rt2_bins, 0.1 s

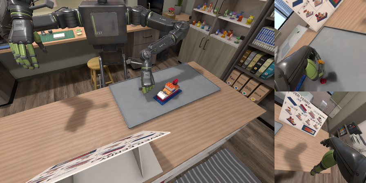R 485 -262 1115, 0 0 -100, 100 0 0, 96, tips 15 -12 123, 21 106 124, 4 106 125, -13 107 122, -28 104 102. L 471 195 831, 0 0 -100, -100 7 0, 3, tips 18 -34 106, 18 -59 108, 7 -44 67, -10 -40 59, -21 -40 54. Base. Camera 1009 51 1390, -69 13 -71, 17 99 1

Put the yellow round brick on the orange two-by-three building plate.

0 128 128 128 128 128 128 0 128 128 128 128 128 128 128 128 128 128 128 128 128 128 128 129 132 144 128 128 128 255 128 128 128 128 128 128 128 128 128 128 128 128 128 128 128 128 128 128
